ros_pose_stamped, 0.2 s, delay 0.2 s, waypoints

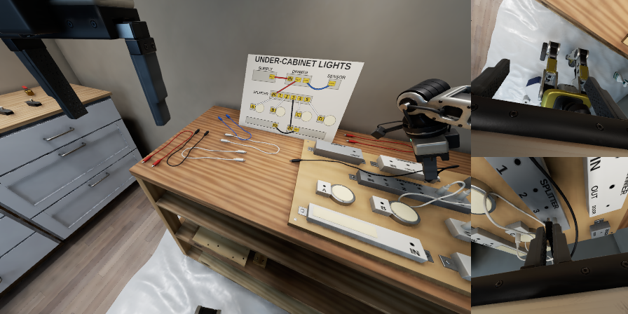R 480 -450 97, -24 -51 -83, 91 -42 0, 11. L 285 188 314, 0 0 -100, 0 -100 0, 110. Base. Head 8 41. Camera 124 12 399, 75 11 -66, 15 -99 0
right_pose: {position: {x: 0.4797, y: -0.4504, z: 0.0966}, orientation: {x: 0.806, y: 0.514, z: -0.249, w: 0.158}}
right_gripper: {position: 0.0106}
left_pose: {position: {x: 0.2854, y: 0.1877, z: 0.3138}, orientation: {x: 1.000, y: 0.001, z: 0.001, w: 0.000}}
left_gripper: {position: 0.1100}
base: {forward: 0.0000, left: 0.0000, turn_left: 0.000}
head: {pan: 0.148, tilt: 0.717}

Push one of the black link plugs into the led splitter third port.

right_pose: {position: {x: 0.4793, y: -0.4518, z: 0.0816}, orientation: {x: 0.806, y: 0.511, z: -0.252, w: 0.161}}
right_gripper: {position: 0.0006}
left_pose: {position: {x: 0.2853, y: 0.1882, z: 0.3136}, orientation: {x: 1.000, y: 0.001, z: 0.001, w: 0.000}}
base: {forward: -0.0002, left: 0.0000, turn_left: 0.000}
